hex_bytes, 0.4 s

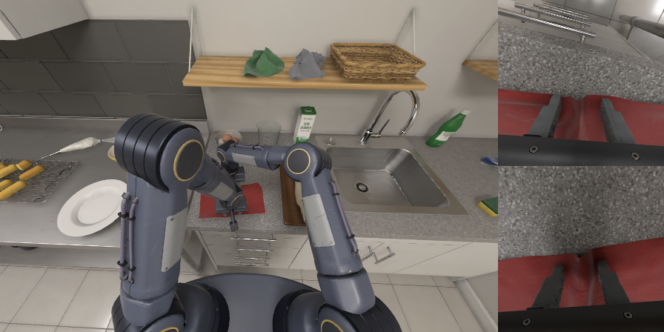R -73 679 470, 1 100 -6, 99 0 11, 40. L -68 678 355, -2 98 20, -99 0 -11, 47. Base. Head 3 48. Camera 693, 0 74 67, 100 0 0

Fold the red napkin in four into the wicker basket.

800800800800800800A267FD8068007F7802800A64800800800800800
